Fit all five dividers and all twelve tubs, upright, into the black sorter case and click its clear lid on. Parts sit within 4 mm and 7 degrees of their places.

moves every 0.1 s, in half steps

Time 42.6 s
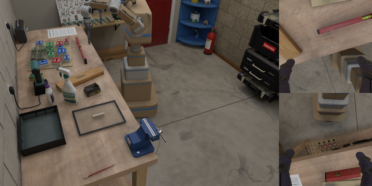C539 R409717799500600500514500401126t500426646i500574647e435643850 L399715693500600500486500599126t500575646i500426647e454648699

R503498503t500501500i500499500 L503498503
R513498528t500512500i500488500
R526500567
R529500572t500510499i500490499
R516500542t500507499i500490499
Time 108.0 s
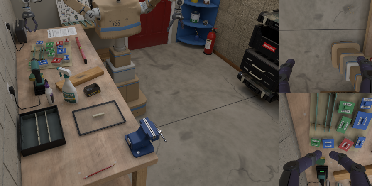C539 R283701697508598481593500536015t500484646i500516646e337641739 L580704725500600500410500457126t500575646i500426647e558638776

hold
R493508512502502501500
R485522518506502502500
R471544526509504503500
R462560533511508504500
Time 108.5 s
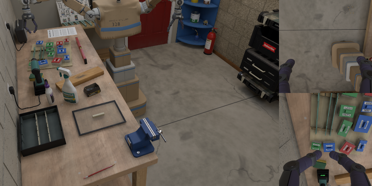C539 R280706700506599484594500535015t500484646i500516646e336643738 L580704726500600500410500457126t500575646i500426647e558638776

R451578542515510506500
R444586548519510507500
R447588546519510507500
R456588539515508506500
R473594526509504505500
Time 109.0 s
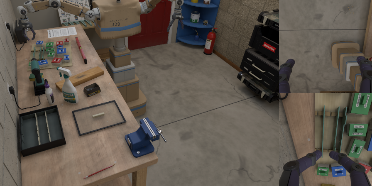C539 R267729710502600498596499527015t500484646i500516646e328658734 L580704726500600500410500457126t500575646i500426647e558638776

R489602513505502504500
R498600506
R499588504
R501568504
R501546503
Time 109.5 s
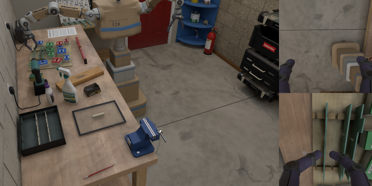C539 R265752712501600500597499526015t500484646i500516646e325669731 L580704726500600500410500457126t500575646i500426647e558638776

R501520503
hold
hold
hold
R500506500
R501516498
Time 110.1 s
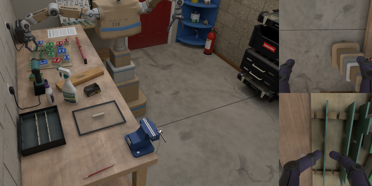C539 R265756711500600500597500526015t500484646i500516646e324671730 L580704726500600500410500457126t500575646i500426647e558638776

R503522499
R501520503
R501516503
R501510503
hold
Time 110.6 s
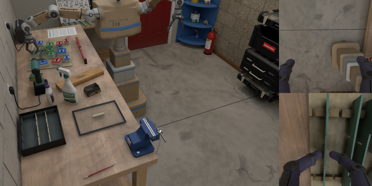C539 R265761711500600500597500526015t500484646i500516646e324674730 L580704726500600500410500457126t500575646i500426647e558638776

hold
hold
Rt500505500i500496500
hold
Rt500505500i500496500
Rt500505500i500496500
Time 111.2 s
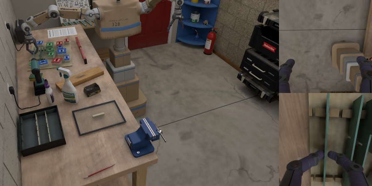C539 R265761711500600500597500526005t500490646i500512646e324674730 L580704726500600500410500457126t500575646i500426647e558638776

Rt500505500i500496500
Rt500505500i500496500
Rt500504498i500494498
Rt500512493i500481490
Rt500519488i500470482
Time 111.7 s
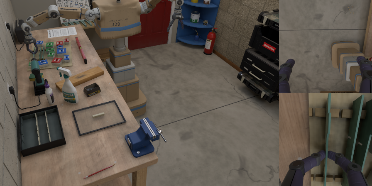C539 R265761711500600500597500526000t500494645i500509646e324674730 L580704726500600500410500457126t500575646i500426647e558638776

Rt500521487i500468480
R501488503t500521488
R501472503
R501448503
R503422503
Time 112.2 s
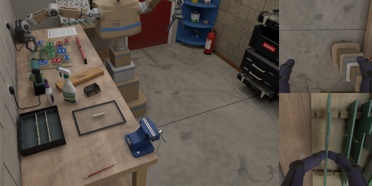C539 R265755711500600500597500526000t500495645i500509646e324671730 L580704726500600500410500457126t500575646i500426647e558638776

R503396503
R503376503
R503368503
R503368503501498498500e508470518
R511374500501486498500e507476515
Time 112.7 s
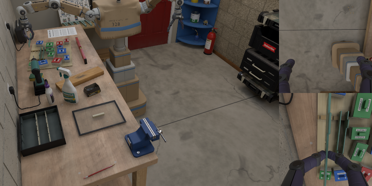C539 R266724711500600500596500527000t500495645i500509646e328658733 L580704726500600500410500457126t500575646i500426647e558638776

R526390493503464497500
R542400485503442497500
R554398479506424496500
R559398479506418496500
R552410481505426498500
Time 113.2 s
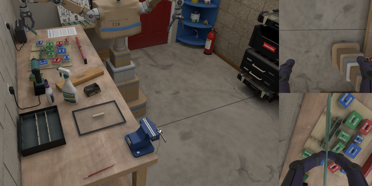C539 R277698706499600505567497574000t500495645i500509646e333648733 L580704726500600500410500457126t500575646i500426647e558638776

R543426486503438497500
R531448490503456497500
R519468494501472498500
R509484499
hold
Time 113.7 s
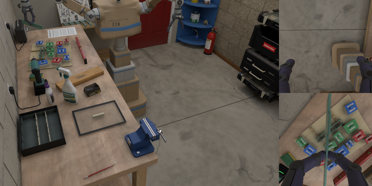C539 R282689704498600507544495590000t500495645i500509646e336644733 L580704726500600500410500457126t500575646i500426647e558638776

hold
hold
R503498503500498500500
hold
R503496503500500500500 B501500500
R501496504 B504500500
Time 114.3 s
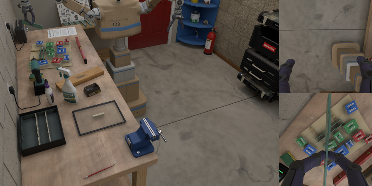C539 R282689704499600507543495590000t500495645i500509646e336644733 L580704726500600500410500457126t500575646i500426647e558638776

B508500500
R502498501 L502500501 B511500500
B514499499
B518499499
B521499499
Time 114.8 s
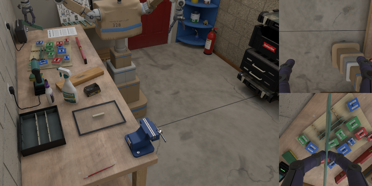C539 R285689698499600507544495590000t500495645i500509646e339645727 L583704720500600500409500458126t500575646i500426647e561638770

B524499500
Rt500520489i500468480 B527499499
B530499499
B532499499
B536499499
